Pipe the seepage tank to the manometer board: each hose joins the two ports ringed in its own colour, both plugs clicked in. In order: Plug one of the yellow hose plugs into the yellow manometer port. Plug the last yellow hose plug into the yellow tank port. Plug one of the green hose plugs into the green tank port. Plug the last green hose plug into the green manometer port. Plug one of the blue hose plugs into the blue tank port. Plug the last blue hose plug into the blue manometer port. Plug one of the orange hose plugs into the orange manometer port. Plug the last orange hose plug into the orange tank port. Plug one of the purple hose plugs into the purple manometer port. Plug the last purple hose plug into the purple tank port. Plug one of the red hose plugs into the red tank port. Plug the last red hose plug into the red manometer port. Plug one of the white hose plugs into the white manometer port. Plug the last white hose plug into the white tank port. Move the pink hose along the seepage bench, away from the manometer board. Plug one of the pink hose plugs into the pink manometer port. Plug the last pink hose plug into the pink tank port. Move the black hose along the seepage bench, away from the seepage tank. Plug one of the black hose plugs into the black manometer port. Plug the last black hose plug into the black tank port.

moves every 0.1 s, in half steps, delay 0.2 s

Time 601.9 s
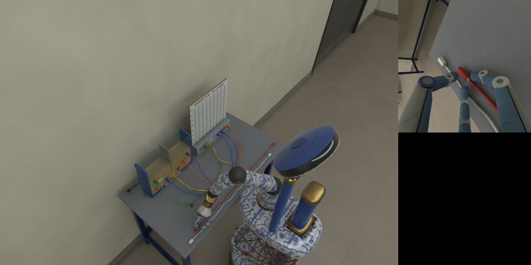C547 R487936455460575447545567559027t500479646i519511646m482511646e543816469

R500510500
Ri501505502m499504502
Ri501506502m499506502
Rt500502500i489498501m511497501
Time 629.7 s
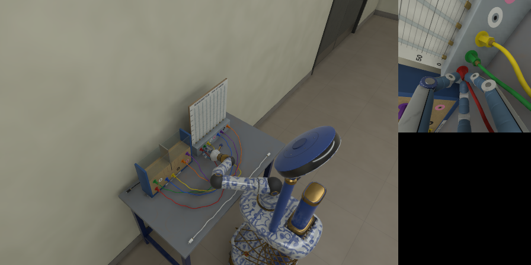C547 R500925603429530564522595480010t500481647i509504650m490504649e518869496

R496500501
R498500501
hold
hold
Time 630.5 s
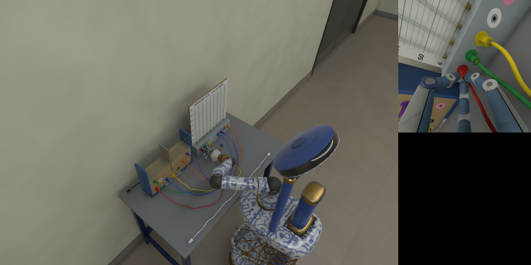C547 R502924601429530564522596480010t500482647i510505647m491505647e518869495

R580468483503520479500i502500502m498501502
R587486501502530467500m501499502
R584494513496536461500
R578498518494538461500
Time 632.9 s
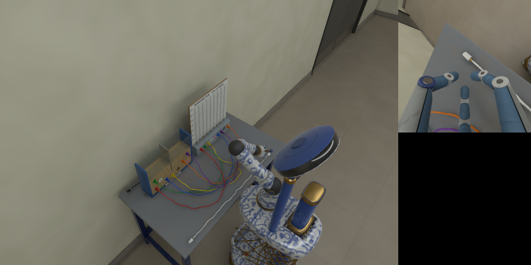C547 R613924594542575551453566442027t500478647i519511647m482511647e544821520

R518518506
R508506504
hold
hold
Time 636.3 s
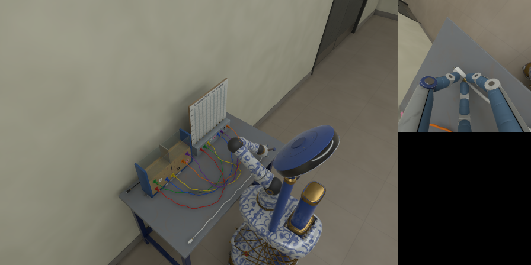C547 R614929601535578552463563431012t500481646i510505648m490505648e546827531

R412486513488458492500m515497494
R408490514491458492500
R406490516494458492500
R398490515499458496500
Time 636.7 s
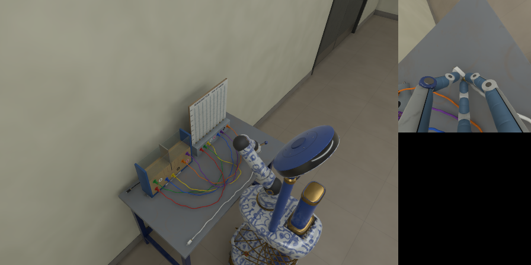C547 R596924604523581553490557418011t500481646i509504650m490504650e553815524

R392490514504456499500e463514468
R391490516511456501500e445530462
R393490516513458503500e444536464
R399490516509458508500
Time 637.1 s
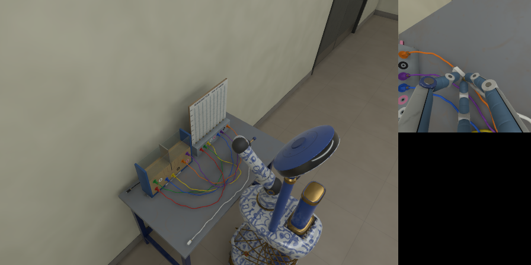C547 R574922608508580559518557420011t500481646i509504650m490504650e551813518

R405492517505456512500
R415492516504458515500
R415494516503458516500
R417498520500458516500
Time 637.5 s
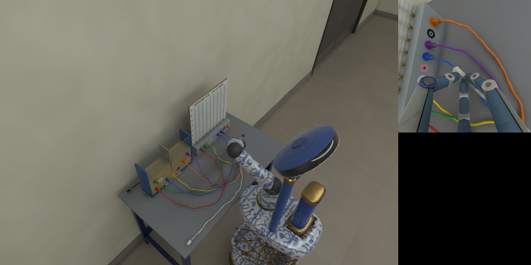C547 R552920612484576562538563432011t500481646i509504650m490504650e543818514

R424506524497460515500
R436520533497462513500
R448530538495468509500
R460528536495478507500
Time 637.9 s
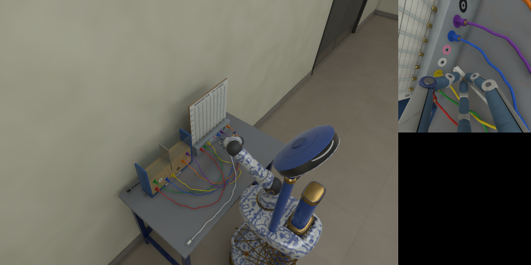C547 R532921617457573553551568447011t500481646i509504650m490504650e544824523

R472520529495486504500
R484512516
R495504509
R500500503501500502500
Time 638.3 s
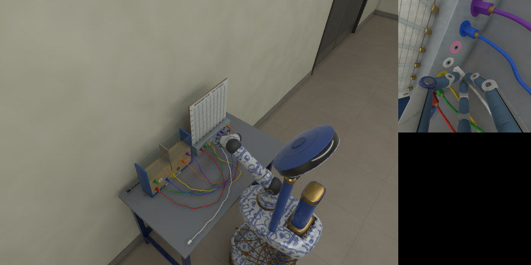C547 R526925622449574545555568451011t500481646i509504650m490504650e544829531

hold
hold
hold
hold
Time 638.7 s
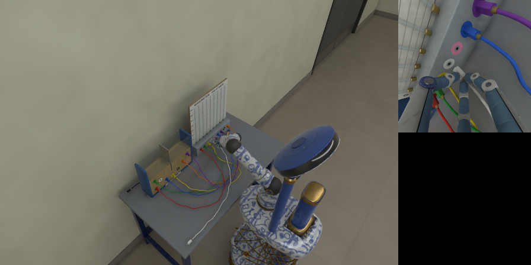C547 R525926623449573545555568452011t500481646i509504650m490504650e544830532

R495496504500498500500
R490492506500496500500
R490492506
R492496506
R492500506
R492500506
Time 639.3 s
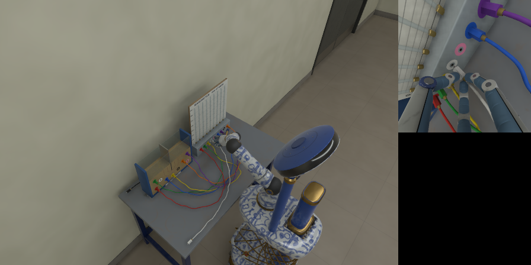C547 R523924624448573544556568453011t500481646i509504650m490504650e544831532

R492500506
R492500506503500503500
R494500502509500511500
R496502501517500520500
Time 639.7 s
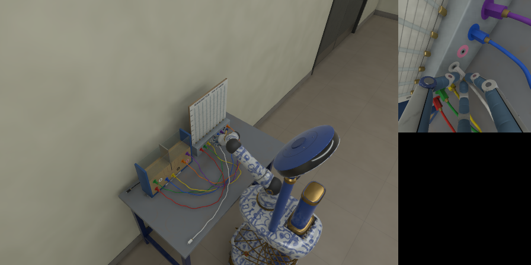C547 R522925625448573544556568453011t500481646i509504650m490504650e544831533

R497502500522500526500
R498504501523500528500
R497504503525500526500
R497504503526500528500
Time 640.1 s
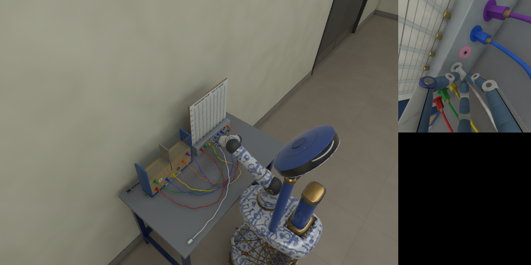C547 R522924625440562551547579460011t500481646i509505650m490505650e544833534

R497504503526500528500
R495504504522498526500
R494502505515498518500
R494500505509500511500
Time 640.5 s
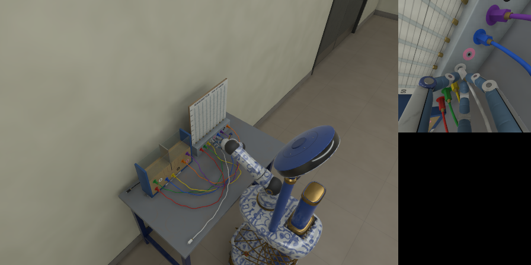C547 R522925625431540560531592474011t500481646i509505650m490505650e542840538

hold
hold
R490498506
R488496507
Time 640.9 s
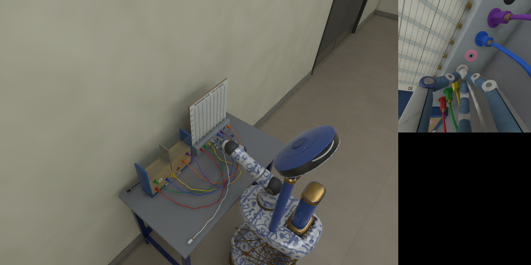C547 R523925625428530562523595481011t500481646i509505650m490505650e542844540

R486496509
R485498510
R482498513
R479500515
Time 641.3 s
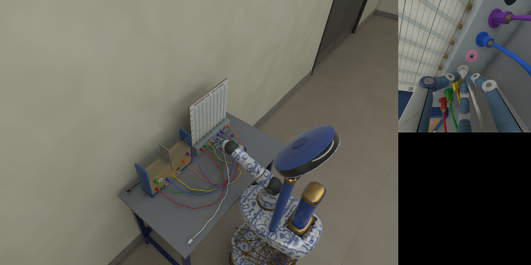C547 R522924625428530562523595481011t500481646i509505650m491505650e542844540

R477500516
R476500518
hold
hold
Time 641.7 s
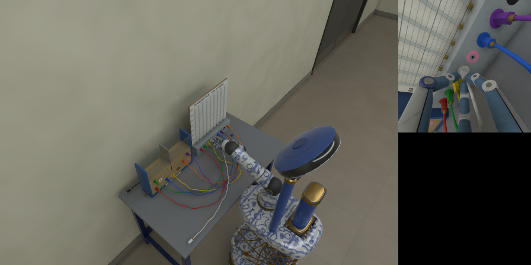C547 R521924626428530562523595481011t500481646i509505650m490505650e542844540

R488498507
R496498501
R497498500
R499498498
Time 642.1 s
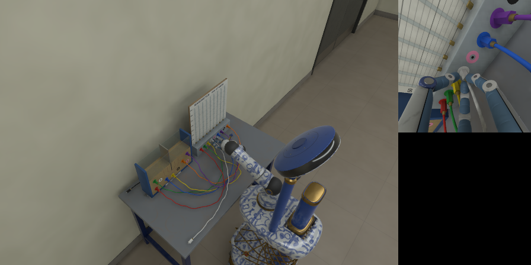C547 R521924626428530562523595481012t500481646i509506650m490506650e542844540

hold
hold
R514492486t500505500i500500496m500501496
R529482473t500499500i510505495m491505495
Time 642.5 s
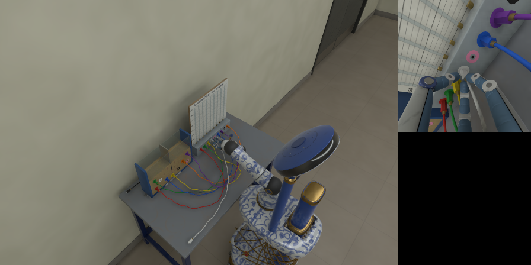C547 R521924626427530562523596481012t500481646i509506650m490506650e542844540

R541462458502498499500t500497500i513508495m487508495
R537442451500494497500i510506500m490505500
R515418440496484493500
R494404430495472488500i500500502m500500502
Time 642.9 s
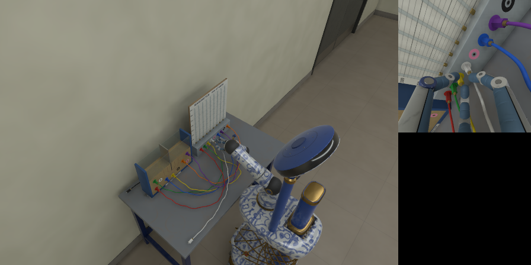C547 R527919619427530562523596482024t500480646i517510645m483510644e543840538

R478408417494464484500
R469424406493462482500
R463458393491460479500e518438425
R459492383489458478500
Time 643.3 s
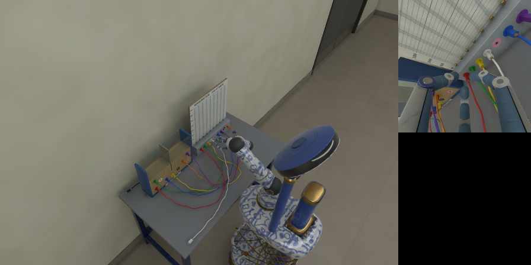C547 R525901603420538545535592485027t500479646i519511647m481511646e547821526

R460514380491460476500
R460518380491460476500
R459518376489460478500
R457518374489460478500e506482438
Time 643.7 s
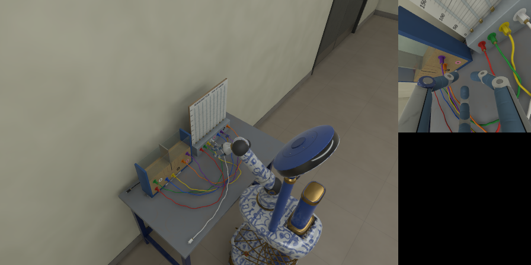C547 R517900578418554519553584491027t500479646i518511647m482511646e550811511

R461518376493462480500e506486438
R463518375496462480500e510484437
R466516375495464481500e514486442
R465518373496464483500e512490443
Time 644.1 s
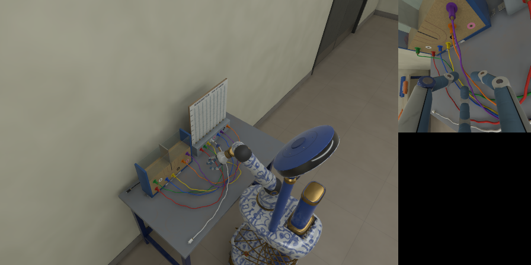C547 R508905547427568491567574505027t500479646i518511647m482511646e553805495

R463518375496464483500e509492445
R466518375496466483500e506496448
R467518374497466484500e506500448
R469518372498468488500e507502450
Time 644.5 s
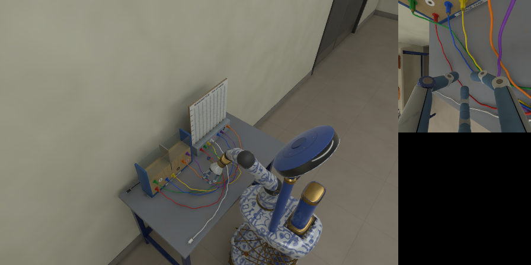C547 R501908523439575474573566520027t500479646i518511647m482511646e555804486

R473516374501472494500e510502453
R479516372500474500500e513500453
R480518370500474503500e511504454
R480518370501474504500e508508454
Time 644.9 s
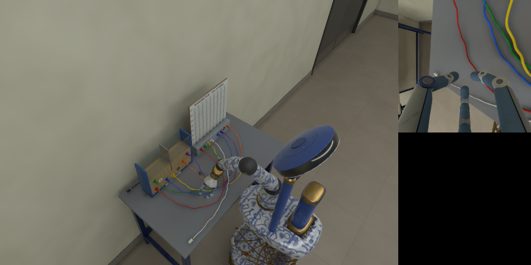C547 R495913495452579462571560536027t500479646i518511647m482511646e557804475

R480518373503476503500e506510454
R481518378501478504500e503514453
R483522389501480507500e500520456
R483526405499486508500e494522458
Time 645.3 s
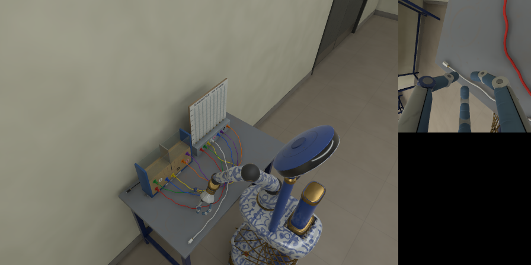C547 R491917467458579455562561549027t500479646i518511647m482511646e559805464

R483530423499492511500e488526461
R484536438499496511500e485532460
R486534455498500510500
R486528470498500507500
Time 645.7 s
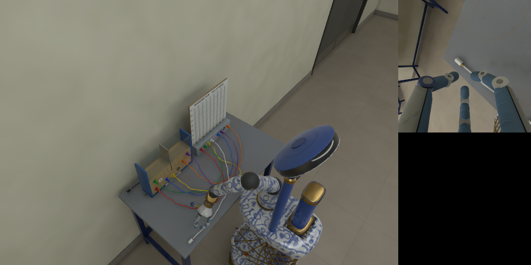C547 R487923448458576451553564555027t500479646i518511647m482511646e558810455

R490518485
hold
R500500500
hold
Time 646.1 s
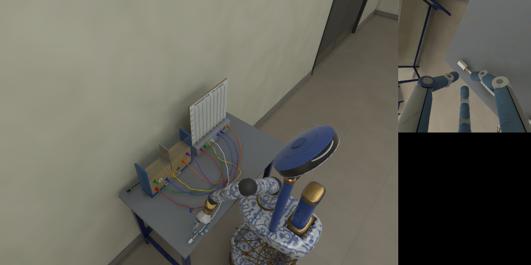C547 R485928442455574451551567555027t500479646i518511647m482511646e555816450

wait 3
R486514486
R473530473
R471540472
R479540478
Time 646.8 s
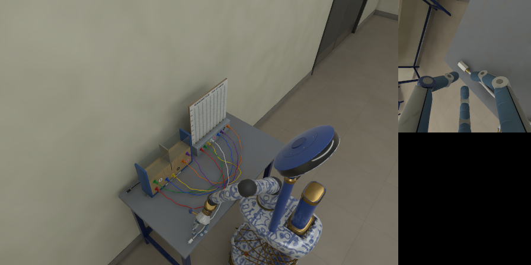C547 R483930440455574451550567555027t500479646i518511647m482511646e554817449

R488534489
R495528494
R499516498
Ri501503501m499503501
